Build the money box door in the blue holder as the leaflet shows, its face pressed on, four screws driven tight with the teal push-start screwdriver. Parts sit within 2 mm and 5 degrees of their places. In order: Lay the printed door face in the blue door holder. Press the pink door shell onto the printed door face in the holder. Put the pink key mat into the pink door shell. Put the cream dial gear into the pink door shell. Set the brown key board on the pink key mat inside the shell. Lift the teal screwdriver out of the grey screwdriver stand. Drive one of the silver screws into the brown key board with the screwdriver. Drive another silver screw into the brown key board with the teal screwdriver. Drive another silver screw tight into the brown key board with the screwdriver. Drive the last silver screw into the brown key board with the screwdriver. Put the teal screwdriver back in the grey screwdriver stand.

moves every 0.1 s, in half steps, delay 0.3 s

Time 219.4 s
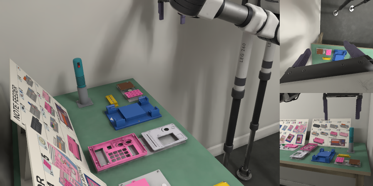C529 R531567536501600500568499427110e533527448

hold
R501504487
R503508466
R507514440500502500500
R508518418
R510524402500502500500
R510524393500504500500e556516397
R510526393e571504397
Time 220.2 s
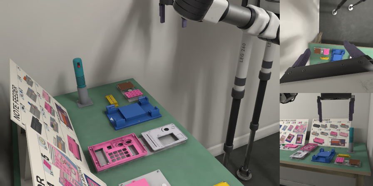C529 R532570524501600500567500426110e537531436

R510524393497502499500e570516406
R510524393497504499500e583510409
R510526393e593508414
R512526392500502500500e602514419
R510524393500502500500e609510429
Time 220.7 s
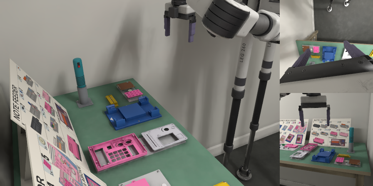C529 R535577495500600500565500424110e555535409

R510524393497504499500e606516439
R510524393e605526446
R510526393499502498500e612512458
R512526392500502500500e615512468
R512524392498502501500
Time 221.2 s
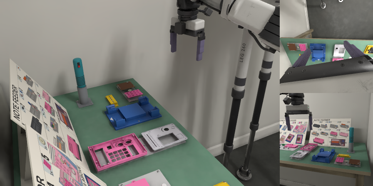C529 R538583466501600500563500422110e584540390

R510524393498504501500e598516486
R510524393e596500495
R512524392497502499500
R511522399
R509522411500502500500
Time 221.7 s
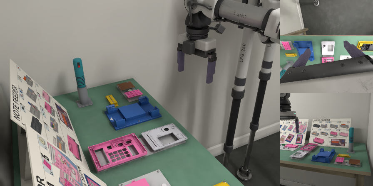C529 R541590437500600500561500420110e613544384

R508518429
R506512447498502501500
R502506469
hold
R499500498
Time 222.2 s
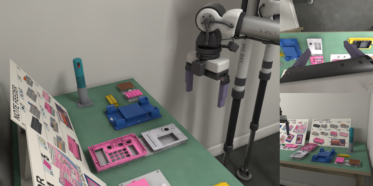C529 R543596415500600500559500419110e627550384

hold
hold
B503501494
B511502480
B521504463
B529506450
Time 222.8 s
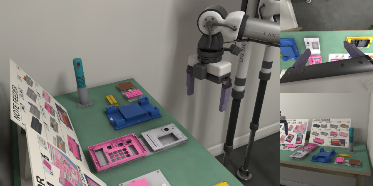C529 R543596414500600500559500419110e627550384

B532506445
B529506450
B521504463
B510502481
R503498501500500500500
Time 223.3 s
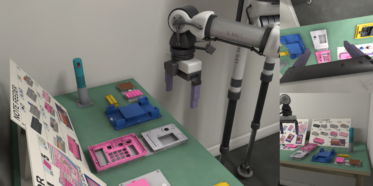C529 R520596423500600500545500411110e596550380

hold
hold
hold
hold
hold
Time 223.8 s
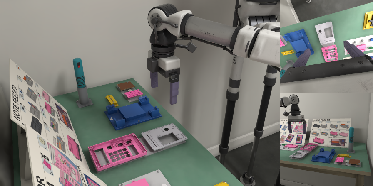C529 R514596427500600500541500409110e590550380

R500518500
R501542502
R501566502
R501584502
R501596502
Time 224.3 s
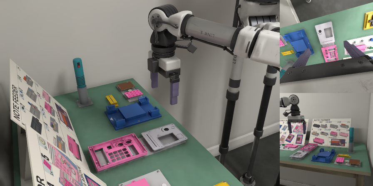C529 R514599427500600500541500409110e590552380

R502598504
R502588504
R501576502
R500554500
R500534500
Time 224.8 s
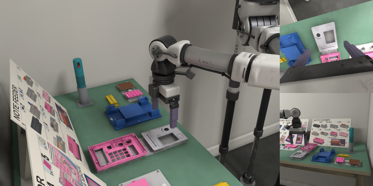C529 R514622427501600500541500409110e591564380

R500518500
R500508500e501514502
Re501512502
hold
hold
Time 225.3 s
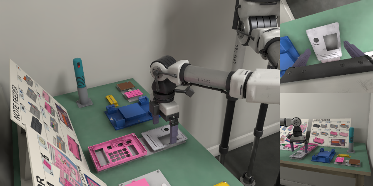C529 R514633428500600500541500409110e591569380

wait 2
R500510500502500499500
R501520502
R503522501
R500518500
hold
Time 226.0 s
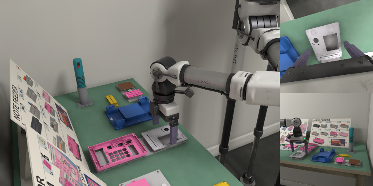C529 R514635428501600501541500409110e591571380

R500504500
hold
R500500500500500500480
hold
hold
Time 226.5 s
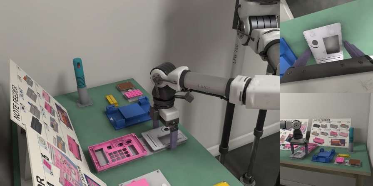C529 R515638428501600501541500409110e591572380

hold
hold
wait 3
R500480500
R497462503
R485454522
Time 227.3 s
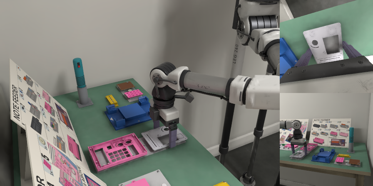C529 R514638428501600501541500409099e591572380

R469458544
R452474565
R440492578
R439500585e391512530
R439500585
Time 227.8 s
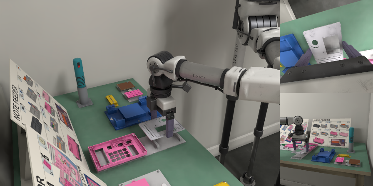C529 R510629434501600500541500409099e579567381

R439500585
R438500584
R444502577501500502500
R453504566
R470512541
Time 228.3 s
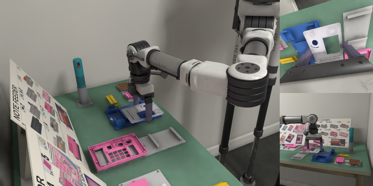C529 R493628457502600500541499409099e551568392

R487520516
R497516503
R500508500
R500504500
hold
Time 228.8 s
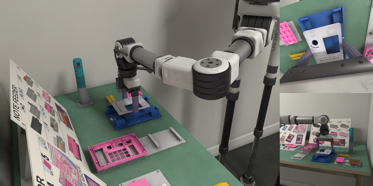C529 R485631469501600500541500409099e541570398

hold
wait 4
R501506497
R503512497e506512498
R503516497e504518500
R502516499e501512502
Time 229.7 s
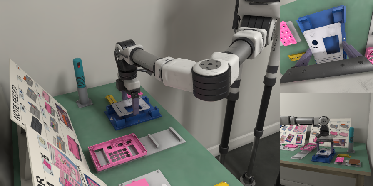C529 R485632469501600500541500409099e541570398

R500514500
R500510500
R500506500
hold
hold
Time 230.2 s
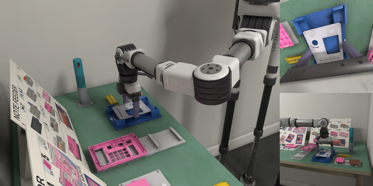C529 R485636468501600500541500409099e542573398

R500500500500500500511
hold
hold
hold
hold
hold
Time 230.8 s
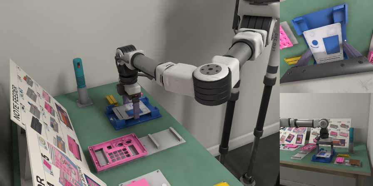C529 R485637468501600500541500409107e542573398

R500482500
R498466496
R496460480
R495464459
R489478429
R484494409
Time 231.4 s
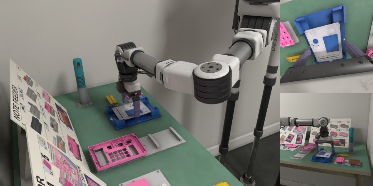C529 R485632467501600500541500409110e543570397

R484500398
R484500398
R484500398e540502481
R484500398
R484500398
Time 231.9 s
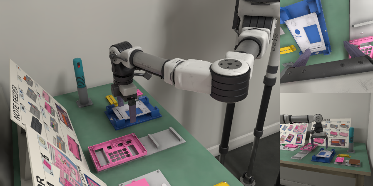C529 R481628446501600501541500409110e554567390

R485500400
R485502411
R487506425
R493512453
R498518479
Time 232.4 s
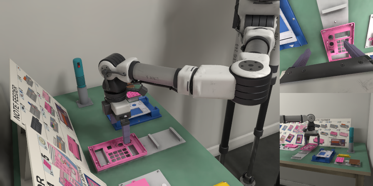C529 R477628418501600501541500409110e562567386

R498516496
R500510500
hold
R500502500
hold
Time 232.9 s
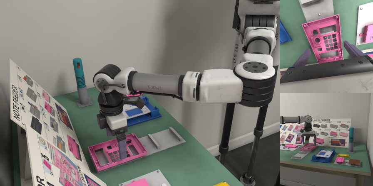C529 R476632410501600501541500409110e562568386

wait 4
R503508501
R503516501
R500518500
R500516500
R500514500
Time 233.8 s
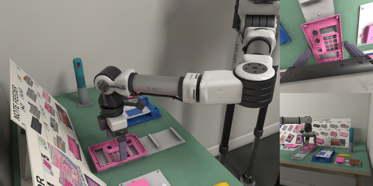C529 R476634410501600500541500409110e563569386

R500512500
R500508500
hold
hold
hold
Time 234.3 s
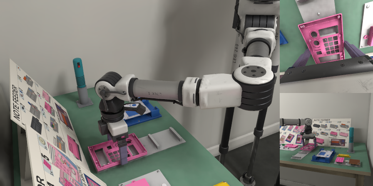C529 R476637410501600501541500409110e562570386

R500500500500500500488
hold
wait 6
R500482500
R502462504
R506454524e501486497
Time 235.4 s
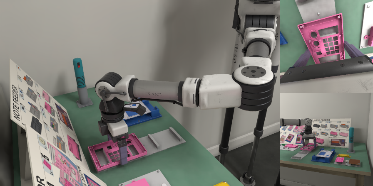C529 R476637410501600500541500409107e562570386

R508458549
R512474573
R516490591
R518500601
R518500601
